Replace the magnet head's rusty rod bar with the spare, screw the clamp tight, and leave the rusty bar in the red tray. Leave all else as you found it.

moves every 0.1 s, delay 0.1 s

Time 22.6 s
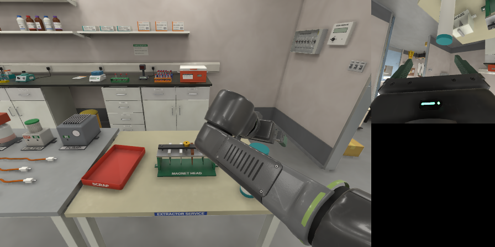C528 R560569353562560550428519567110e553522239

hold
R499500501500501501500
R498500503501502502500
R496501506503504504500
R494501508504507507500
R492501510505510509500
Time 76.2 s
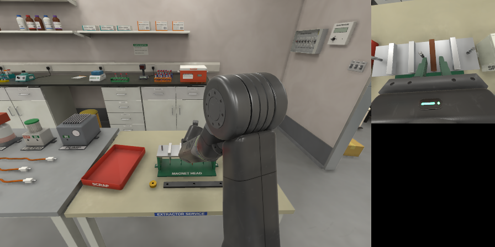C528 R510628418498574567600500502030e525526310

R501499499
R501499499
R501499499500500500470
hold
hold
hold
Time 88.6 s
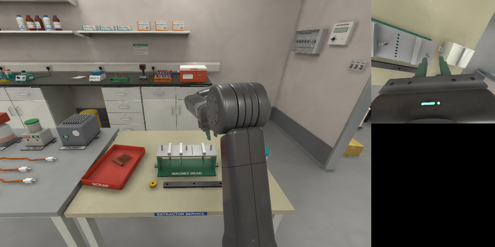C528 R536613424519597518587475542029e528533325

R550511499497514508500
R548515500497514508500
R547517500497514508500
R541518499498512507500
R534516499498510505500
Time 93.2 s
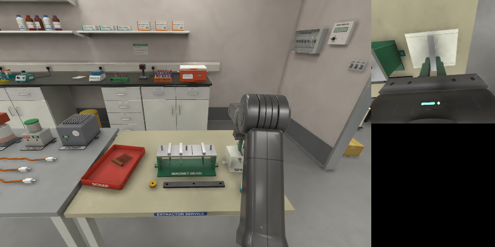C528 R576632424500600505600500502014e548542338

R499460499
R494458498
R487459497
R476462496
R466465496
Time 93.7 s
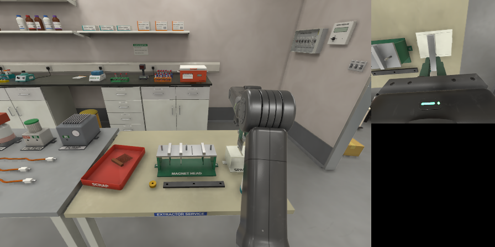C528 R573611424500600505600500502014e546538333

R458472495
R453480494
R451489494
R450495494
R450498494
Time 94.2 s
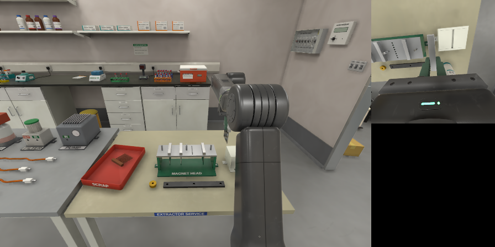C528 R551599422500600505600499502014e537533327

R449499493
R449499493
R450499493
R454501494
R460505495
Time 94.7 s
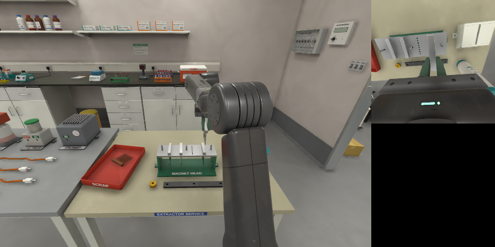C528 R523599419500600505600499502014e527532323

R473513496
R486520497
R496520498
R500514499
R501507499
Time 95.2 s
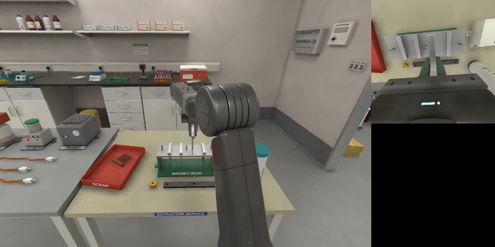C528 R510607417500600505600500502014e522533323

hold
hold
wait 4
R500502499
R500506498
R500507498
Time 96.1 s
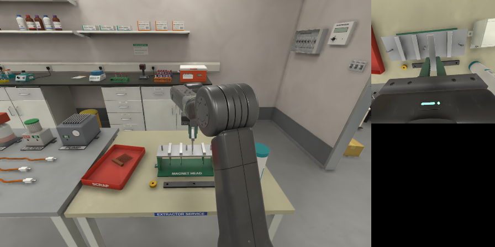C528 R510609417500600505600500502014e521533324

R500505499
R501504499
R501504499
hold
hold
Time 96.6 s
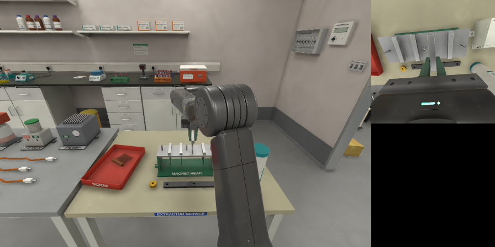C528 R510613417500600505600500502014e521533324

hold
R500504498
R500510498
R500517499
R501521499
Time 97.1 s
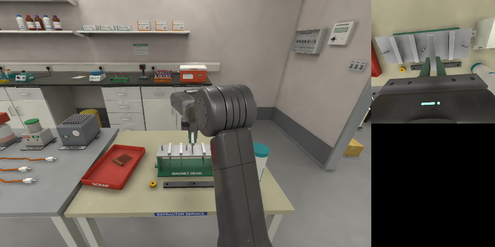C528 R510616417500600505600500502014e521534325

R501524499
R500522499
R500517499
R500511499
R501507499
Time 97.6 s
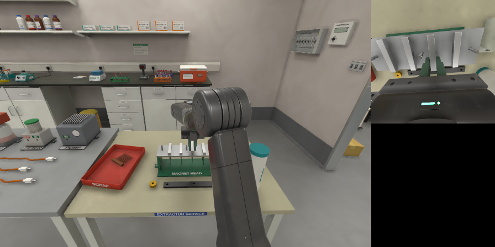C528 R510628417500600505600500502014e520536328

R501505499
hold
R500500499
hold
hold
R500500499500500500510
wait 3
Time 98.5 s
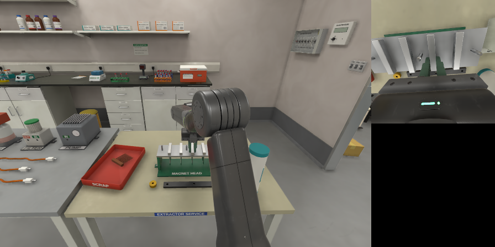C528 R510630417500600505600500502014e520537329

hold
hold
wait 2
R501494494
R501489490500499500523
R500487485500496500500
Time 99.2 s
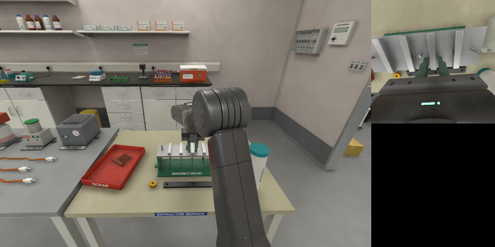C528 R510629416500600505600500502024e520536328

R500489482500493500500
R501492481500488500500
R501495481500484500500
R501497481500482500500
R501497480499482499500
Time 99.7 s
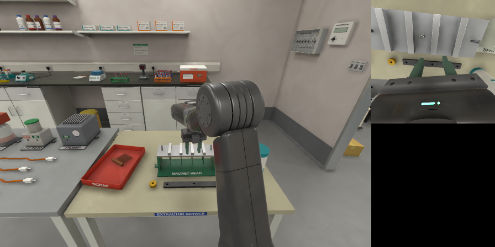C528 R510625407499600505597500523047e522531320

R501497480499482499500
R501498481499482500500
R502500483499482500500
R501502485500482499500
R501504486500482499500
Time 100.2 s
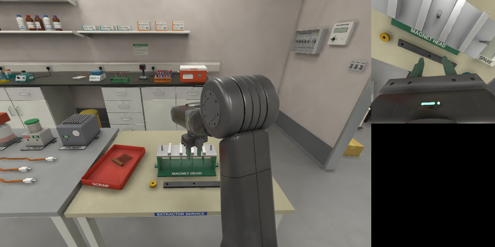C528 R511624398499600503584499555047e524527313

R501506487499482500500
R501508489499482500500
R501510490500483500500
R501512491500483499500
R501514493500482499500
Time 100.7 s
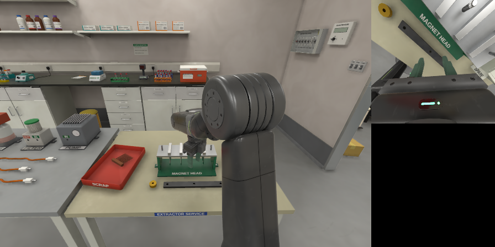C528 R511629392498600502560499580047e524526310

R501516495499482500500
R501516495499482500500
R501517495500482499500
R500518496500482499500
R500518496500482500500
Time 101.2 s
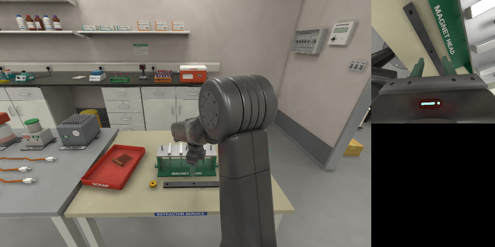C528 R511638389499600501530499596047e523527313

R501517496500483500500
R501515496499485500500
R501513497499487500500
R501509497500491500500
R501505498501494500500
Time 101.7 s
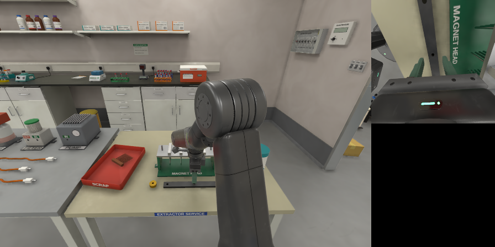C528 R512647388499600499501501600047e521529317

hold
R500500499
hold
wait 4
R501505499
R501511499
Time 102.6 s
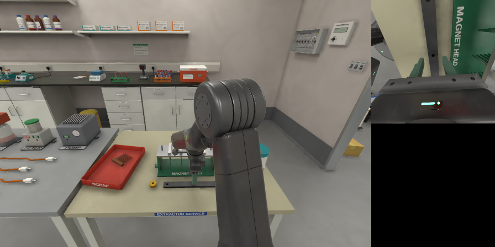C528 R512648388499600500498500600047e521529317

R501516499
R501517499
R501515499500500500500
R500511499
R500505500
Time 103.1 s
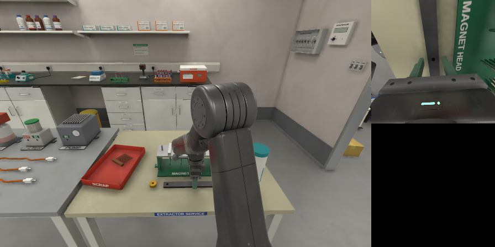C528 R512656387500600500498500600047e519532322

hold
R501500499
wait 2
R500499499
R500499499500500500460
R500499499500500500460
R501499499500500500460
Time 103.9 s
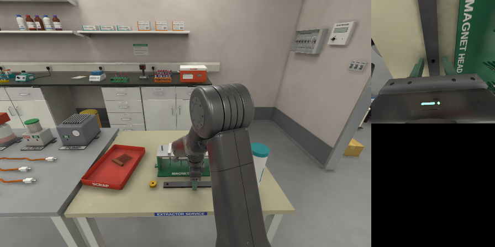C528 R512657388500600500498500600047e519533323

hold
R500500499500500500461
hold
hold
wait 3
R501494500
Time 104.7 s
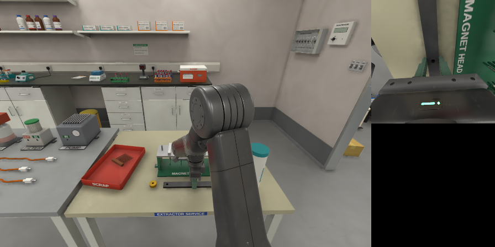C528 R512657388500600500498500600030e519533323

R501487500
R500476500
R500466501
R500457501
R500452501
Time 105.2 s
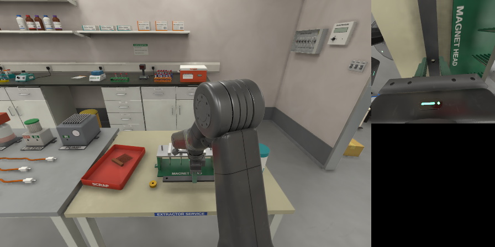C528 R512646388500600500498500600030e521530318

R499450502
R499450505
R496454514
R494461525
R491474536
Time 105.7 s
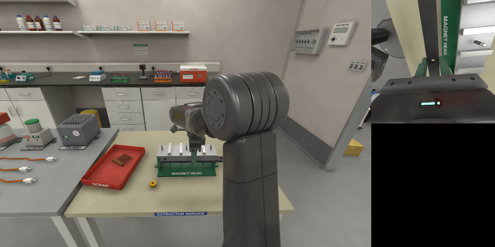C528 R510620393500600500498500600030e524525309

R489486543
R489494546
R489499544
R491504535
R494508525
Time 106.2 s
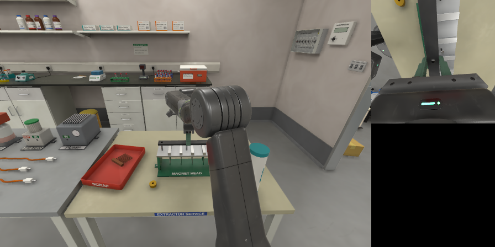C528 R504615416500600499498501600030e519535325

R497510513
R499510504
R500506499
hold
hold
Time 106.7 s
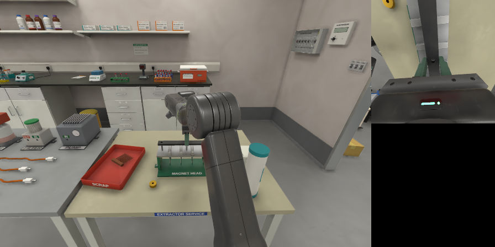C528 R503620422500600500498500600030e517540332

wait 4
R501501499
R501504499
R501506499
R501506499
R500505499
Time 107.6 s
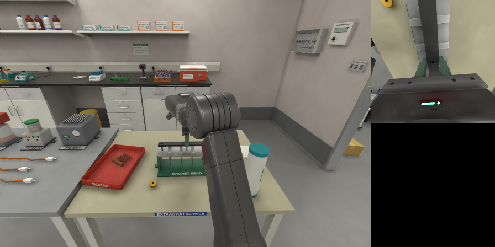C528 R503622422500600500498500600030e517540333

R500505499
R500506498
R501505498
R500502499
R500500499
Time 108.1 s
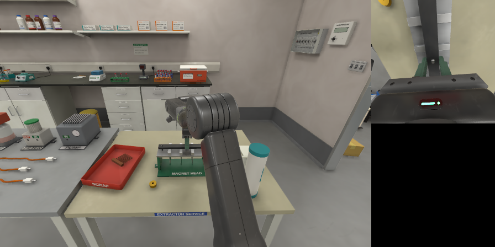C528 R503625422500600500498500600030e516541333

hold
hold
R501500499500500500515
hold
hold
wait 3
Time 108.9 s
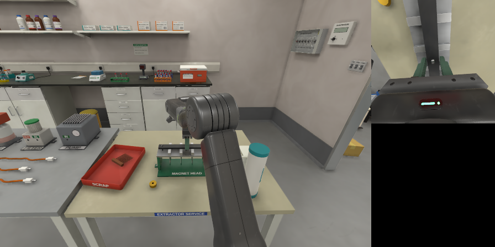C528 R503626422500600500498500600044e516541334

R500499498
hold
hold
hold
R500492499
R500484499500500500504
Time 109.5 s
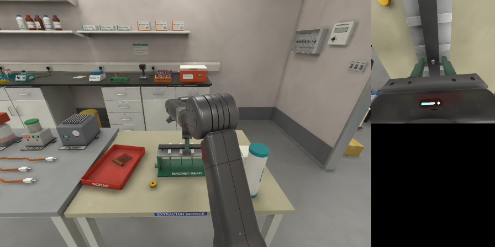C528 R503626422500600500498500600045e516541334

R497475496500497500500
R491470491500493500500
R478478479500491500500
R465492468500491500500
R459498463500491500500
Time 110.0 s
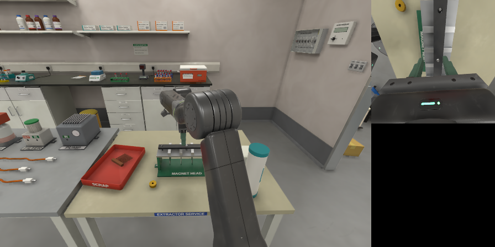C528 R496615416500600500488500599049e515537328

R459500463500490500500
R460504464500490500500
R461509465500490500500
R465520468500489500500
R470530472500489501500
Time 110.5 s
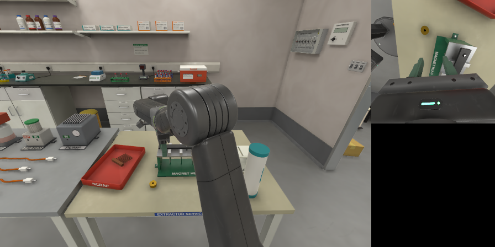C528 R476617398500600500471500596049e509532316

R477541479500489501500
R483546485500489500500
R489544489500491500500
R493538492500493501500
R496526495500495501500
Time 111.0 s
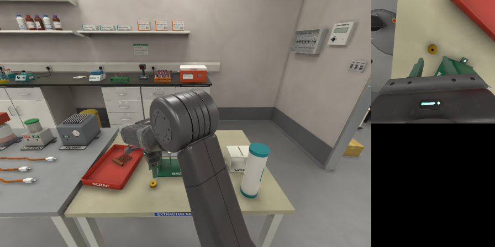C528 R464640387500600500451500587049e501535316

R498517497500497500500
R499507498
hold
hold
hold
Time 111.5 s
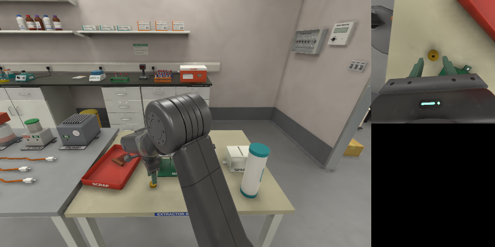C528 R462647386500600500448500586049e498537318

hold
hold
R501500500
hold
R501500500
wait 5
R501505500
R501512500
R501517499
R501518499
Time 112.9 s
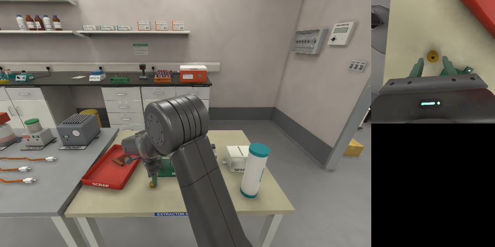C528 R463651386500600500448500586049e498538319

R501516499
R501512499
R501506499
hold
hold
